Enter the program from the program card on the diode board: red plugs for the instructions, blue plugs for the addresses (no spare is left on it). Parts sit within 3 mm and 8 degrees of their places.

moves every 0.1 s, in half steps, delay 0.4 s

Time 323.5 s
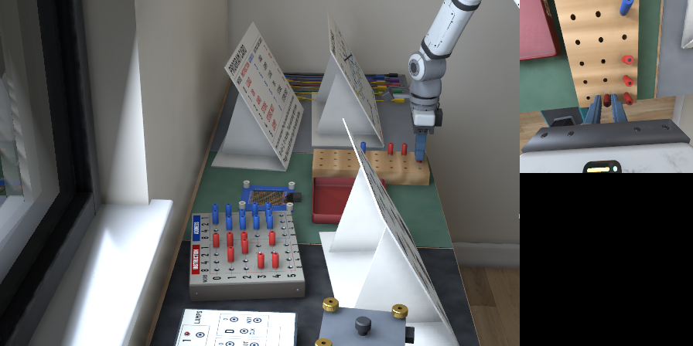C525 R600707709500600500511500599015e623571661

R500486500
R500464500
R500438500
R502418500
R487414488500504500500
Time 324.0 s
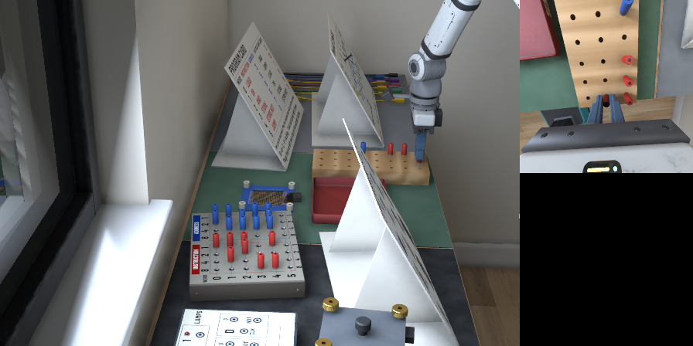C525 R600706709500600500511500599012e623571660

R466424468500512500500
R440442445500520500500
R425460433500526500500
R420470426498528500500
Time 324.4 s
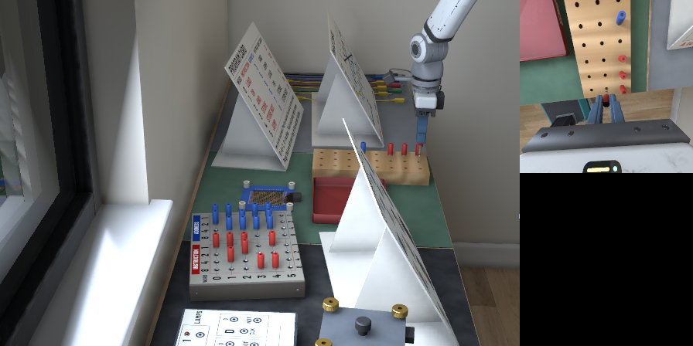C525 R599691709500600500512500599012e626562653

R416474424498526502500
R417476422500526502500
R417476422500526502500
R417476422498526500500
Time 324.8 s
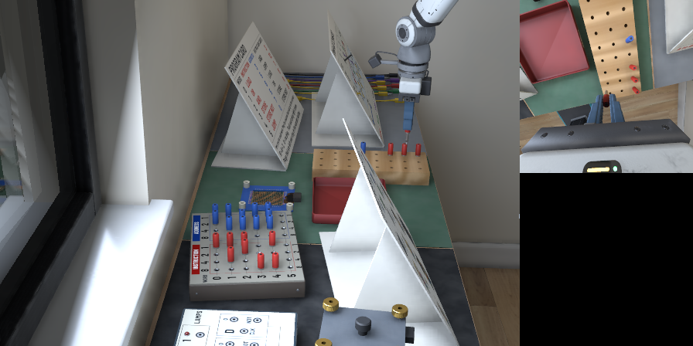C525 R588682698501600501526499597012e623557645

R416476424498528500500
R416476424500528502500
R416476424500526502500
R417476422498526502500
